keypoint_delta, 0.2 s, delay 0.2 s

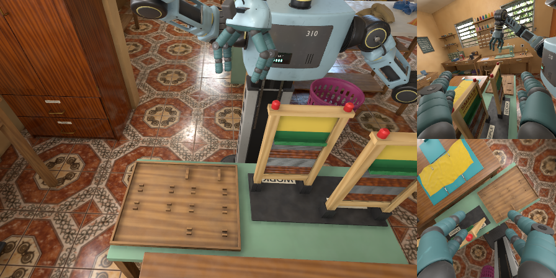R 72 279 468, -9 95 -32, -81 12 58, 70, tips 18 -43 131, 19 43 131, -19 43 131, -19 -43 131. L 597 261 549, -95 7 -31, -29 22 93, 112, tips 19 66 131, 19 -66 131, -19 -66 131, -19 66 131. Base. Camera 1556, 1 73 69, 100 -1 0

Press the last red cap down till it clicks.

done
